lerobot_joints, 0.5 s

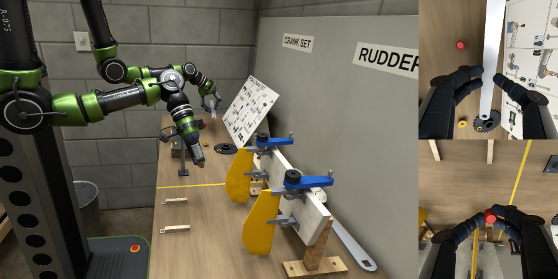R joints -18 -12 112 -42 -90 -78, 448 -185 154, 30 5 -95, -15 99 0, 8, tips 0 -12 144, 12 13 146, -12 13 146. L joints 25 2 88 32 -40 132, 574 409 120, 30 12 -95, 95 -10 28, 14, tips 0 16 144, 12 -15 146, -12 -15 146. Torso joints 777. Base. Camera 379 -832 539, 13 89 -43, 99 -13 3
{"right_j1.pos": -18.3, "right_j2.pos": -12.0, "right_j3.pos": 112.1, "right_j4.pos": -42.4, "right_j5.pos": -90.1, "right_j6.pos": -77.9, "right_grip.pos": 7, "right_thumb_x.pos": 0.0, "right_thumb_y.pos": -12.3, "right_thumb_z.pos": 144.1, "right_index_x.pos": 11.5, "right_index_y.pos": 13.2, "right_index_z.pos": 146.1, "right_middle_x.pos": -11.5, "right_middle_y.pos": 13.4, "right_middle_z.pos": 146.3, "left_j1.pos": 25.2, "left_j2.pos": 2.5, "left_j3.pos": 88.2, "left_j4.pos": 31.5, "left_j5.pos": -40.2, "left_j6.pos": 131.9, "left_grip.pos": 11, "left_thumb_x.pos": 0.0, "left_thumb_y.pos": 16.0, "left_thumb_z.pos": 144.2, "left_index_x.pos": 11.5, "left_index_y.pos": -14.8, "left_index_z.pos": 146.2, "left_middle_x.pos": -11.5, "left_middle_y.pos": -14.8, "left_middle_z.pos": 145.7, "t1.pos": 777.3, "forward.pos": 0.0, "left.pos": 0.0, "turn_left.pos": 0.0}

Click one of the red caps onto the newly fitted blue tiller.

{"right_j1.pos": -17.3, "right_j2.pos": -12.3, "right_j3.pos": 112.2, "right_j4.pos": -42.0, "right_j5.pos": -89.2, "right_j6.pos": -78.5, "right_grip.pos": 0, "right_thumb_x.pos": 0.0, "right_thumb_y.pos": 4.7, "right_thumb_z.pos": 136.2, "right_index_x.pos": 11.5, "right_index_y.pos": -2.8, "right_index_z.pos": 139.1, "right_middle_x.pos": -11.5, "right_middle_y.pos": -2.1, "right_middle_z.pos": 139.7, "left_j1.pos": 24.6, "left_j2.pos": 2.0, "left_j3.pos": 89.1, "left_j4.pos": 30.5, "left_j5.pos": -40.1, "left_j6.pos": 133.0, "left_grip.pos": 0, "left_thumb_x.pos": 0.0, "left_thumb_y.pos": -6.1, "left_thumb_z.pos": 134.1, "left_index_x.pos": 11.5, "left_index_y.pos": 5.8, "left_index_z.pos": 136.5, "left_middle_x.pos": -11.5, "left_middle_y.pos": 4.0, "left_middle_z.pos": 136.9, "t1.pos": 777.4, "forward.pos": 0.0, "left.pos": -51.3, "turn_left.pos": 0.1}
